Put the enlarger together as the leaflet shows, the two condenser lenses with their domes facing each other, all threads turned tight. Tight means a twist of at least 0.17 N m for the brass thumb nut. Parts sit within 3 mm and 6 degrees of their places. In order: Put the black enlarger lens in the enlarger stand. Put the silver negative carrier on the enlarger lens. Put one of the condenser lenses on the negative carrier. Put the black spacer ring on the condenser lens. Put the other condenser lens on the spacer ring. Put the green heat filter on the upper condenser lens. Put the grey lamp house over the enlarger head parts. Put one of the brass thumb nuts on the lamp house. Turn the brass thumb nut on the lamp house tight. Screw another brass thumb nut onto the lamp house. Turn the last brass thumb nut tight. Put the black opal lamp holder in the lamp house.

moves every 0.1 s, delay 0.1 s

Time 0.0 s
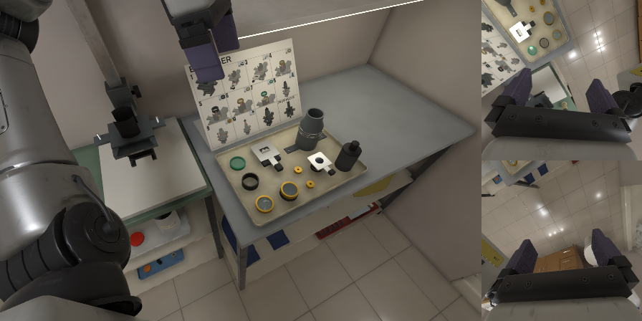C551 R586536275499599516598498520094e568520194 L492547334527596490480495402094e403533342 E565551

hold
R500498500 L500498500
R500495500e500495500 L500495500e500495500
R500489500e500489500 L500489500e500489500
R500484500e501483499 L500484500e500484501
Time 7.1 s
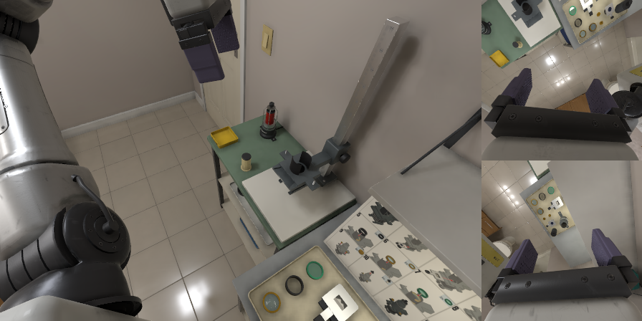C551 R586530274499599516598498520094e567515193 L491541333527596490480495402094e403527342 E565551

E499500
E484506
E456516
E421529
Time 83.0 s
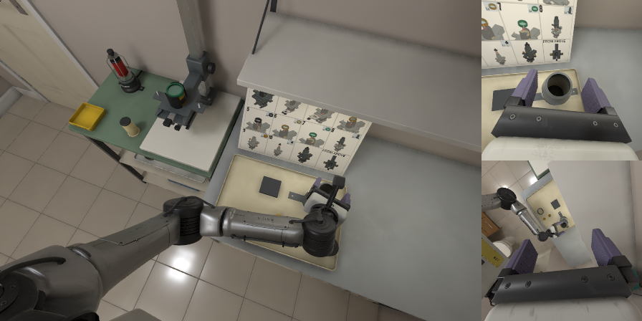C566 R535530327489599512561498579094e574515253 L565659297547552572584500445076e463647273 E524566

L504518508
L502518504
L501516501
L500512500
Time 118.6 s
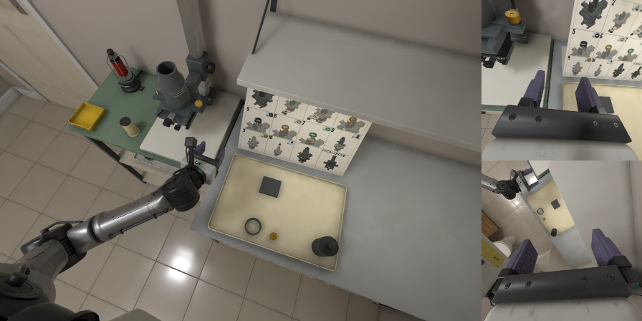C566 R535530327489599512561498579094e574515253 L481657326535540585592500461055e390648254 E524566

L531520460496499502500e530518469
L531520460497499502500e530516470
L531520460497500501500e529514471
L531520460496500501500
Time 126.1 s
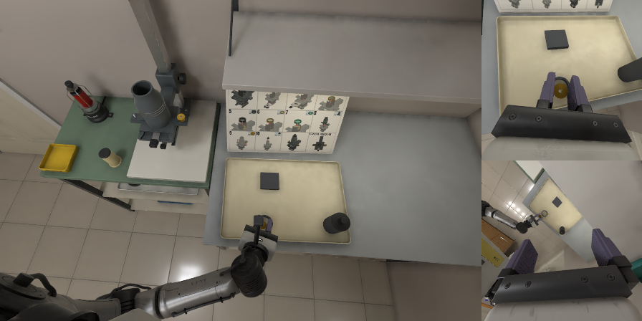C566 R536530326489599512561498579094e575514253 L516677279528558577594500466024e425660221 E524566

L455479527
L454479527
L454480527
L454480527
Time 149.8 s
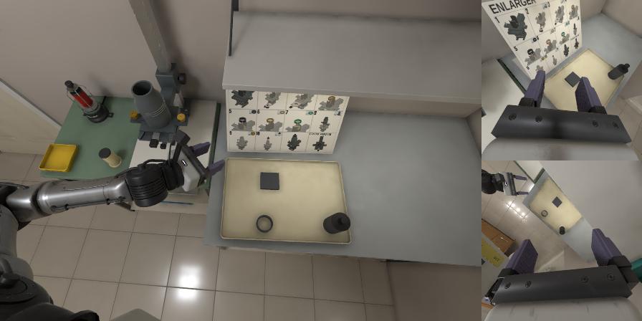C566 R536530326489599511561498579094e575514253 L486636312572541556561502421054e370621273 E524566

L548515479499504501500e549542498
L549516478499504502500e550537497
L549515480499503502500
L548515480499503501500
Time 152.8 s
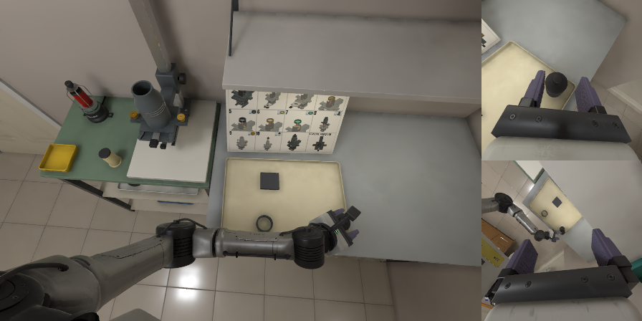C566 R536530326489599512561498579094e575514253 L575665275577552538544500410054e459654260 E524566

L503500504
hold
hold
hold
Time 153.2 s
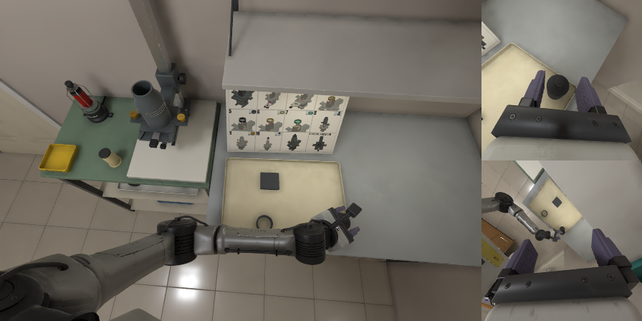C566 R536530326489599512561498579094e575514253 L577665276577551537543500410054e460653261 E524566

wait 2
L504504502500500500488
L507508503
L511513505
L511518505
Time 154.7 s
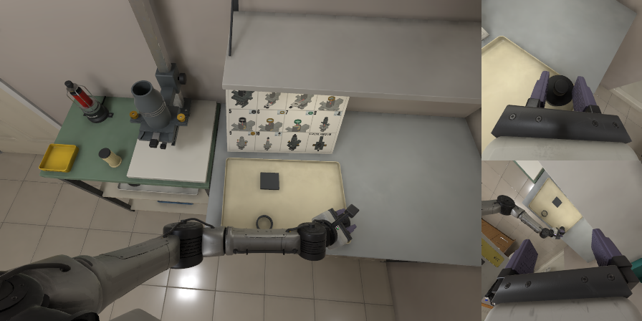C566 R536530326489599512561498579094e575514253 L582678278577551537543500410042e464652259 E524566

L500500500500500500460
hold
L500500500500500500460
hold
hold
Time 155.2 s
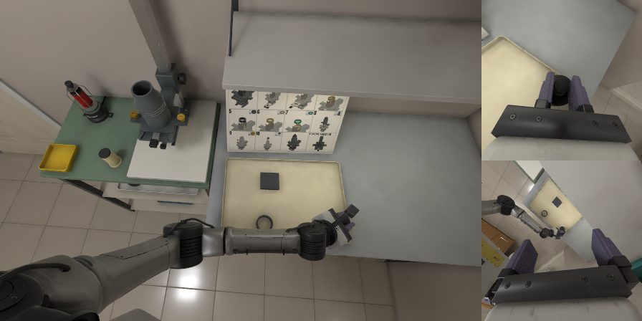C566 R536530326489599512561498579094e575514253 L582678278577551537543500410023e464652259 E524566

hold
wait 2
L500494500
L500486500e501500500
L501474500
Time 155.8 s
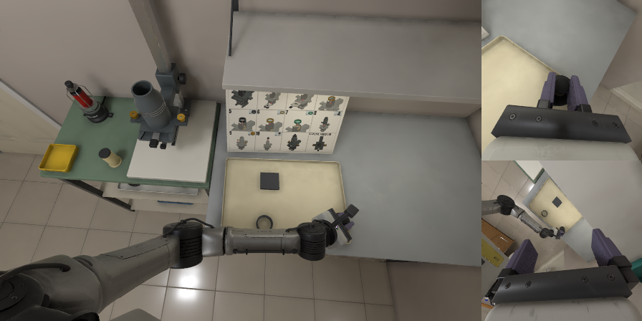C566 R536530326489599512561498579094e575514253 L581677278577552537543500410023e464652260 E524566

L501465500
L500458501
L499456502500499500500
L492455504500498500500e502496508
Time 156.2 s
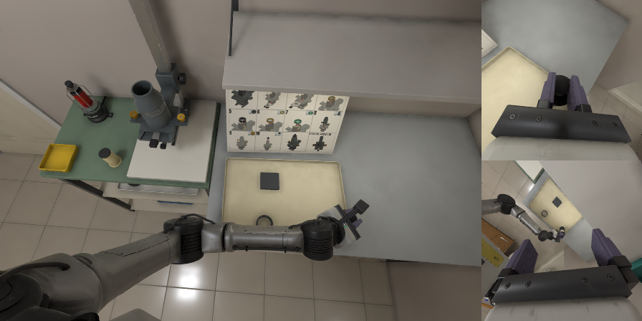C566 R536530326489599512561498579094e575514253 L581663278577552537543500410023e465651263 E524566

L484456507500496500500e497498507
L469466513500494500500e485502507
L457477519500491500500e474506506
L451485521500490500500e467508504
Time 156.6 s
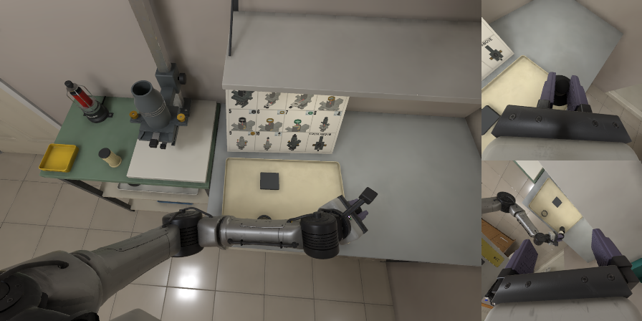C566 R536530326489599512561498579094e575514253 L574646281575552541548500412023e463650266 E524566

L449488521500489500500e466507503
L449489522500489500500e465506502
L449489522500489500500e465504502
L449488522501489500500e466503502
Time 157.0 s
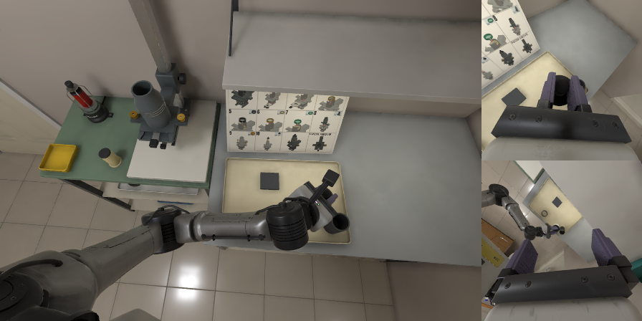C566 R536530326488599512561498579094e575514253 L553640290568552551560500420023e449653268 E524566

L449488522501489500500e466502502
L449489522500490500500e466500503
L450488522500490500500e466498504
L450486523500489500500e468496505
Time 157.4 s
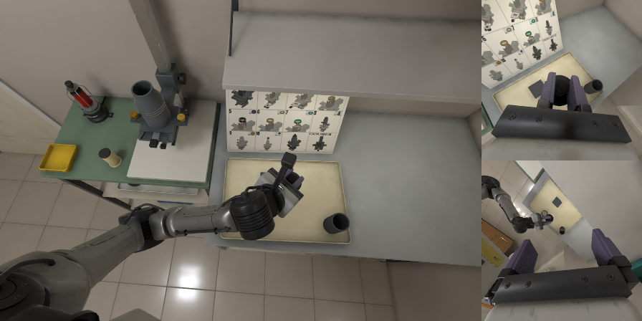C566 R536530326489599512561498579094e575514253 L532635299560552561571500430023e434653269 E524566

L450485524500489500500e469494506
L451484525500490500500e469492507
L452482526500490500500e470490509
L453481527500490500500e471488510
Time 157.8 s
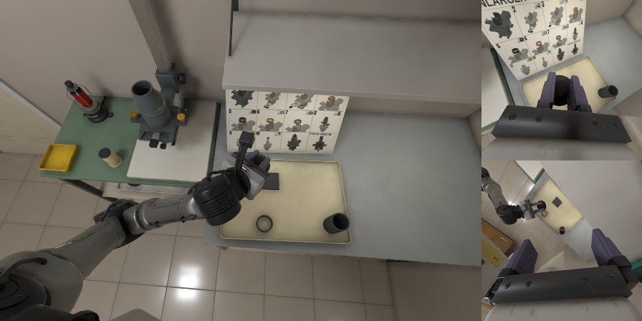C566 R536530326488599512561498579094e575514253 L511628309551552569581500441023e421651272 E524566

L455480527500490500500e473487511
L455479527501490500500e474485511
L456477528501490501500e474484512
L457476528500491501500e475482513
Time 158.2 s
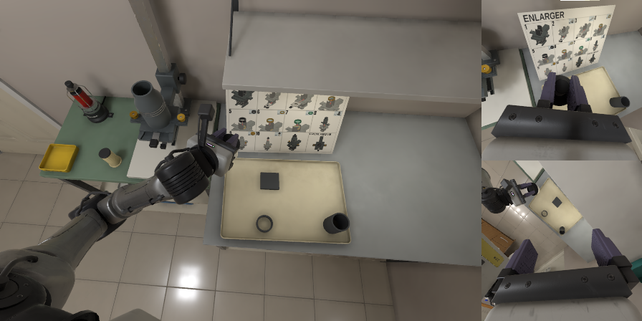C566 R536530326489599512561498579094e575514253 L491620320540552576588499453023e409646276 E524566

L458476529500491500500e476482513
L458476529500491500500e476481512
L458475528500491500500e477481510
L458475528501491500500e477480508
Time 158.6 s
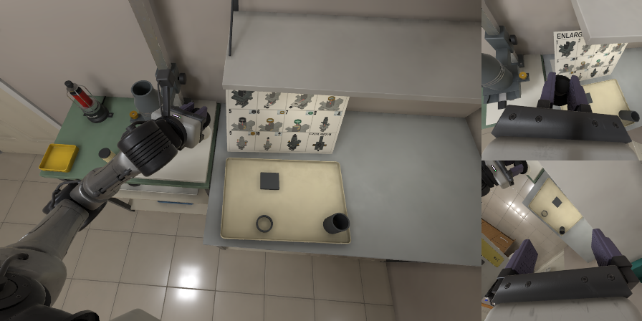C566 R536530326489599512561498579094e575514253 L473610332530552580594500465023e398638281 E524566

L458476528501491500500e478480507
L458476528500491500500e480480507
L458475528500491500500e482480507
L458475528500491500500e483481506
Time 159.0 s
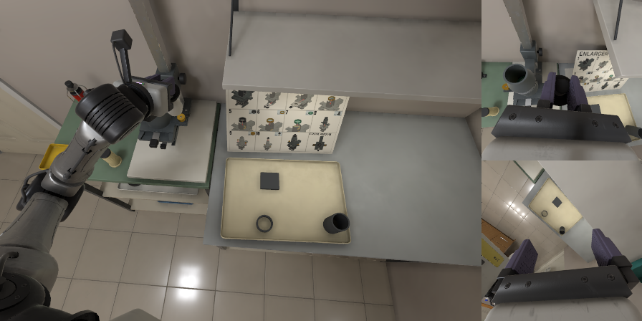C566 R536530326488599512561498579094e575514253 L455599344519552583597500477023e389629285 E524566

L459477527500492500500e485482505
L463485525500493500500e486487500
L469495520501493500500e488493496
L481505512e492500493
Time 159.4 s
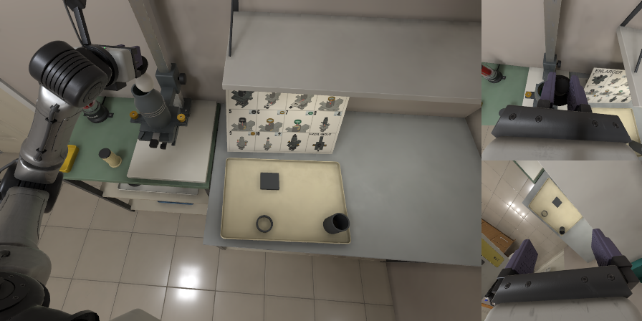C566 R536530326488599512561498579094e575514253 L438590355510552585599500489023e382622286 E524566

L493511504500498501500e497505492
L499508501
L500504500500500500500
hold
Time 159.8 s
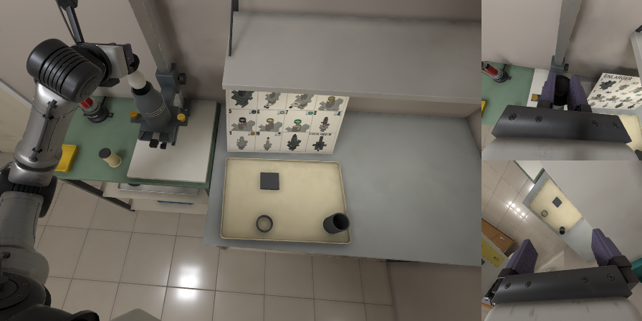C566 R536530326489599512561498579094e575514253 L433593358506552585600500493023e380623284 E524566

hold
hold
L500504500
L499508500
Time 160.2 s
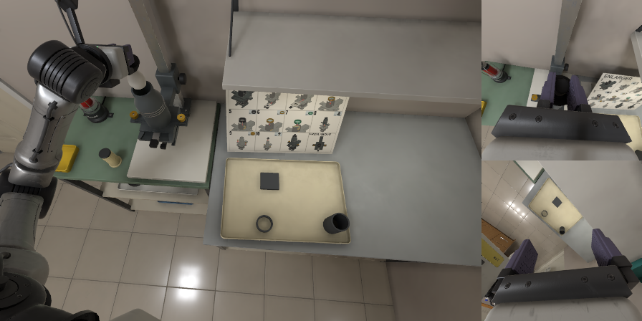C566 R536530326489599512561498579094e575514253 L433594358506552585600500493023e380623283 E524566

L499513500
L500515500
L500517500
L500519500e501511488
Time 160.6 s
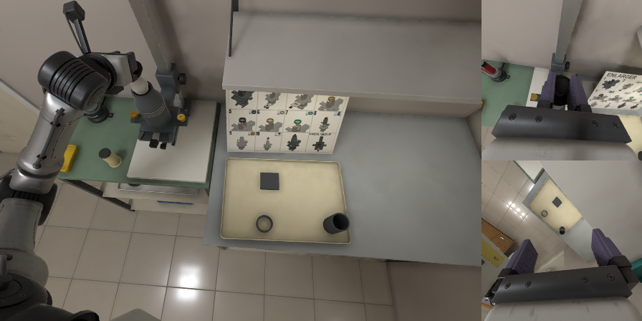C566 R536530326489599512561498579094e575514253 L433599358506552585600500493023e379625280 E524566

L500522500
L500525499
L500523500
L500520500
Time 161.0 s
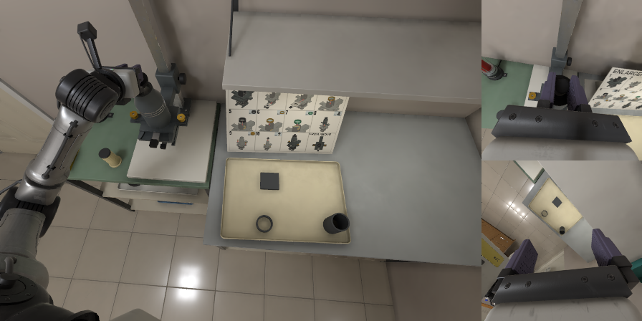C566 R536530326489599512561498579094e575514253 L433609358506552585600500493023e379630274 E524566

L500514500e502508491
L500509500
hold
hold
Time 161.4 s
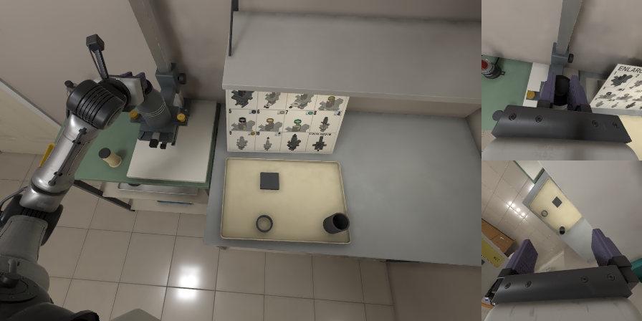C566 R536530326489599512561498579094e575514253 L433614358506552585600500493023e379632271 E524566

hold
L500500500500500500513
hold
hold
hold
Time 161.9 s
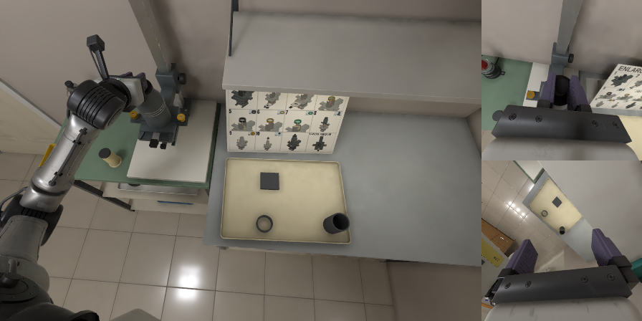C566 R536530326489599512561498579094e575514253 L433614358506552585600500493027e379633271 E524566

hold
hold
L500497498
L500493495
L499486490
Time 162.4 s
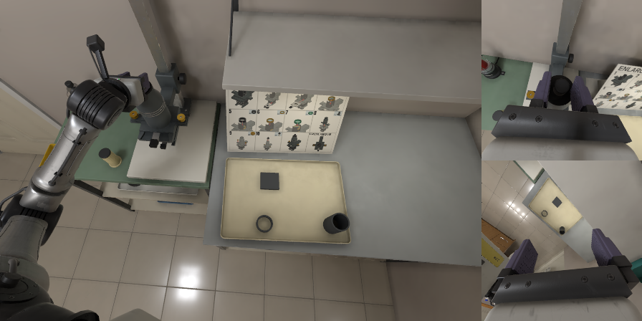C566 R536530326489599512561498579094e575514253 L433614358506552585600500493036e379632271 E524566

L498480485
L494474481e491492501
L486472477e487491496
L474478476500500500524e481492483
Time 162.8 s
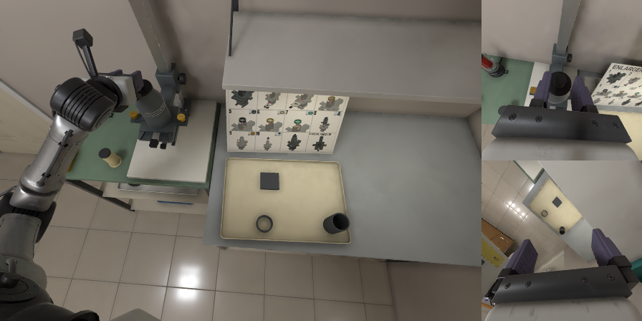C566 R536530326489599512561498579094e575514253 L432606352506551586600500493036e377629271 E524566

L461491479e478498466
L455500483e482504458
L458504487
L467503491
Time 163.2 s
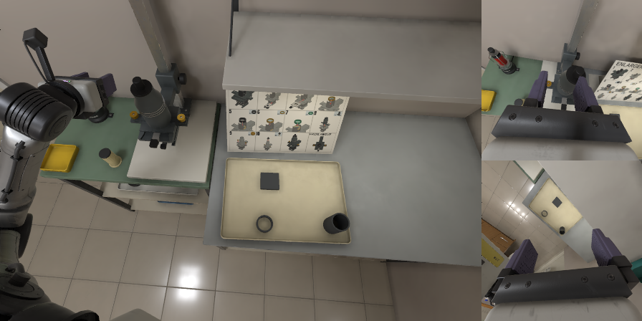C566 R536530326488599512561498579094e575515253 L417601343506552585600500493051e369628259 E524566

L477503494
L487502497
hold
L499500500
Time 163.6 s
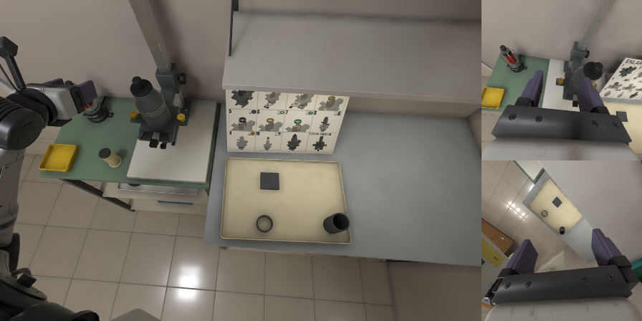C566 R536530326488599512561498579094e575514253 L407602340506551586600500493060e367630250 E524566

hold
hold
hold
hold
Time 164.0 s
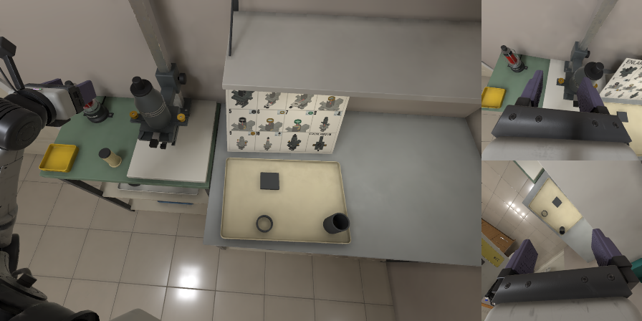C566 R536530326489599512561498579094e575514253 L406602340506551586600500493060e367630249 E524566

hold
hold
hold
hold
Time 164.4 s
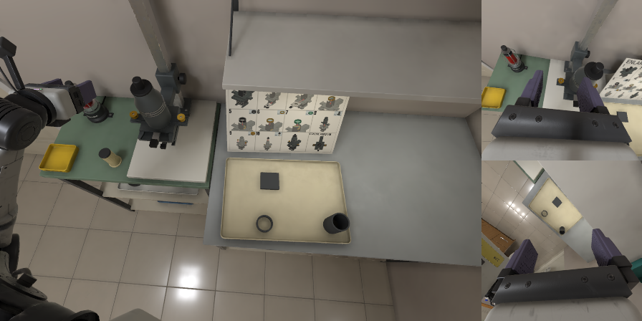C566 R536530326489599512561498579094e575514253 L407602340506551586600500493060e367630249 E524566

done
